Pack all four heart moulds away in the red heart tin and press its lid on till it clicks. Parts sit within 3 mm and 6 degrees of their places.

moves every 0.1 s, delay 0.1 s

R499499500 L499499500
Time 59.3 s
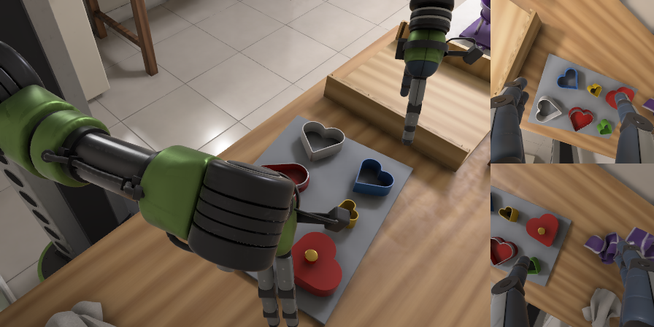C550 R515624314522598497487500401126t500425646i512574647m488574647e427577343 L576624387508599485468488406126t500575645i512426647m488426647e496570443

R497498500500500499500 L497501499500500499500
R494496500499499497500 L495503497500499497500t500499500i500501500m500501500
R488493500498497492500 L489510492500497492500t500498501
R481489499496495486500 L483517485501495487500t500489504i500509503m500509503
R475489498495493482500 L477524480501493483500t500496500i500504500m500504500
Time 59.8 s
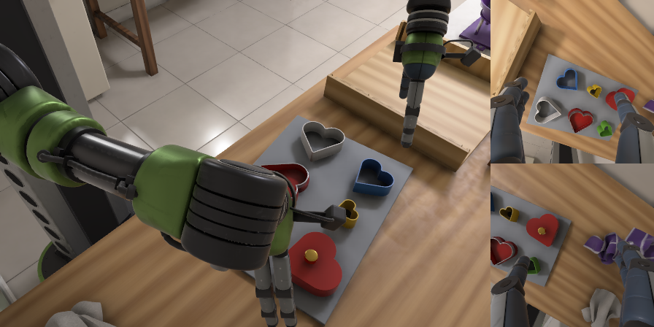C550 R514623314525597497488500401126t500425646i512574647m488574647e425578343 L575625386511598485468489406126t500574646i512427647m488427647e493571443

R471490497494491479500 L474527477502492480500t500491499i500511500m500511500
R470494497494491478500 L473529476502492479500t500494498
R470497497495490477500 L473529475502493478500t500492499i500509499m500509499
R471499497496490478500 L473530475503493478500t500490499i500510499m500510499
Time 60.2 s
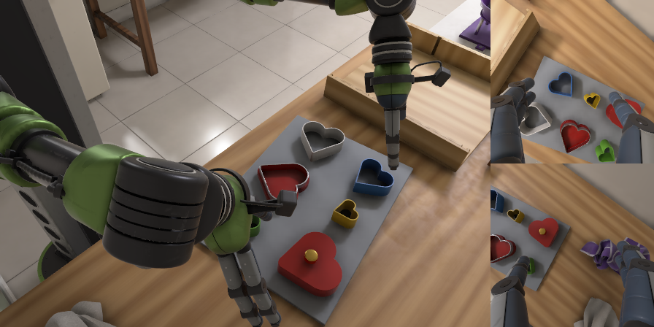C550 R507620313545589494496496400126t500425646i512574647m488574647e412585348 L568633379530595489475497403109t500564646i512438647m488438647e479580443

R472500497496490478500 L474530475503494478500t500490499i500510499m500510499
R476500498497492481500 L474531475504494478500t500489500i500511500m500511500
R481500498498494485500 L474532475504495478500t500488500i500512500m500512500
R488500499499496491500 L474532477504495479500t500488500i500512500m500512500
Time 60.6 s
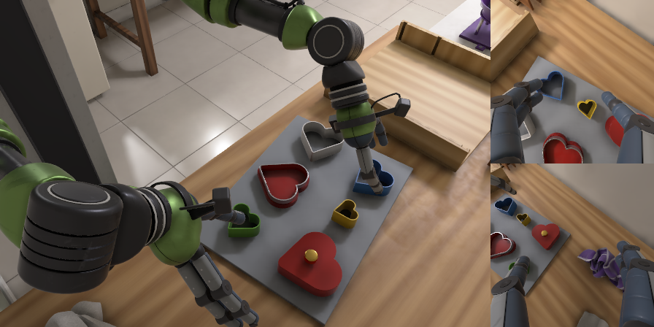C550 R499620312565576497505491401126t500425646i512574647m488574647e400589353 L561643371552585495482506402086t500552645i512449646m488449646e467585443

R493500500499498495500 L476532478504496481500t500495500i500504500m500504500
L482529483502498485500t500484498i500512499m500512499
L488523489501499490500t500496500i500503500m500503500
L493516495t500483497i500514498m500514498
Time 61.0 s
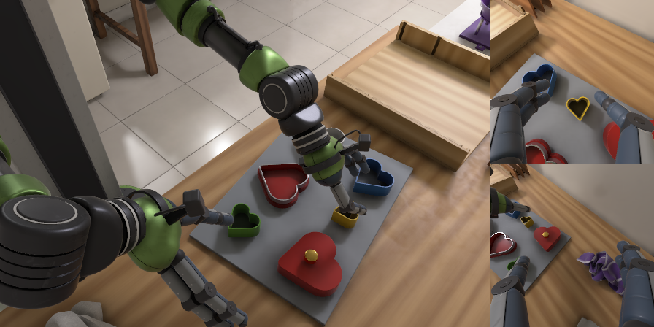C550 R496620311571570498508490401126t500425646i512574647m488574647e397589355 L554653365568573503489514402064t500541645i512460646m488460646e461586441

L497510499t500504501i500498501m500498501
hold
Li500494501m500494501
Lt500504500
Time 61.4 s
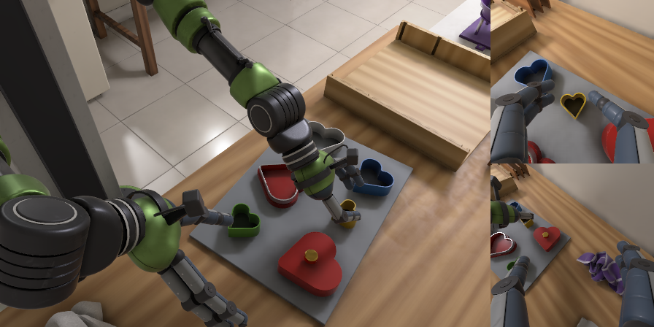C550 R496620311571570498508489401126t500425646i512574647m488574647e397589355 L553658363572570503490514402054t500536645i512464647m488464647e461585440

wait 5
L499499501
R499498502
L498499502
hold
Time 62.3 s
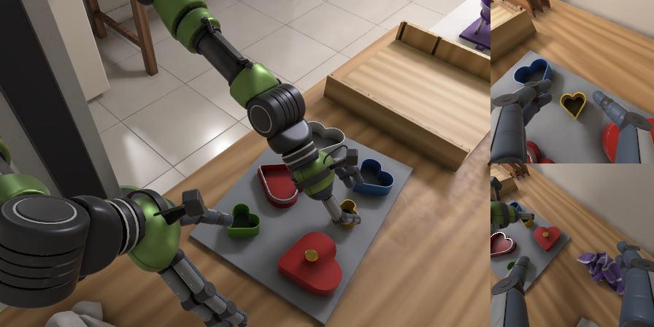C550 R496620311571570498508489401126t500425646i512574647m488574647e397589355 L553658363571570503490514402061t500539645i512462647m488462647e461585439

hold
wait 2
L500500501
L501501501
L501505501
